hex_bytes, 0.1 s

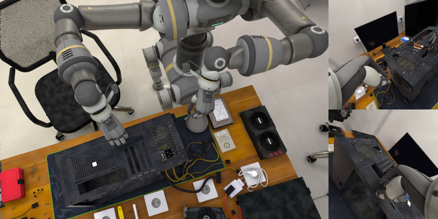R -152 827 231, 0 100 -1, 61 -1 -79, 17, tips 12 25 104, 17 54 106, 3 54 105, -10 54 102, -23 57 92. L 82 777 290, -38 92 -3, -14 -2 99, 0, tips 13 -31 105, 14 -48 105, 5 -37 57, -8 -34 50, -18 -34 46. Camera 1163, 0 93 36, 100 0 0

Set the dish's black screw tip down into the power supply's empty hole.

7FF7FF806800800800C8080080080080D7F97FC8008008008008008008008008008537B085C7948248CAFFF8087F17F38028127FA800800800800800800800800800
